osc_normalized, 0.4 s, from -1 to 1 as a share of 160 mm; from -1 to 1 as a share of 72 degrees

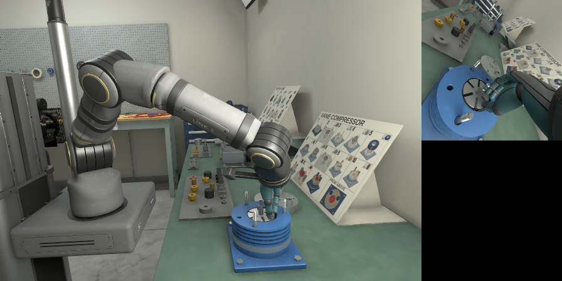R 502 -113 92, 1 6 -100, 42 91 6, 13, tips 12 27 104, 20 52 105, 5 52 105. Base. Camera 363 -629 368, 2 98 -20, 100 -2 -4

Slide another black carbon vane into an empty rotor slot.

[-0.010, 0.044, 0.211, -0.001, 0.000, 0.004, 0.61, 0.003, 0.008, 0.005, 0.000, -0.007, 0.006, 0.000, 0.000, 0.000, 0.000, 0.000, 0.000]
